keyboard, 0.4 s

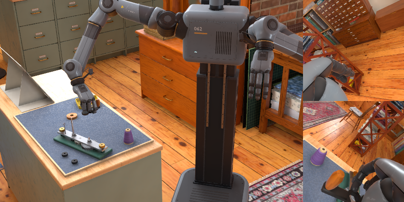R -317 936 1745, 0 100 0, 55 0 -84, 9, tips 17 27 108, 25 63 110, 6 44 64, -13 42 57. L 352 659 1374, 1 100 0, 28 0 96, 96, tips 17 13 122, 29 -106 123, 6 -107 125, -18 -107 121. Base. Camera 1094, -1 45 89, 100 3 0

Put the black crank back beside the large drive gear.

R> a1 f1 s80 q10 x9
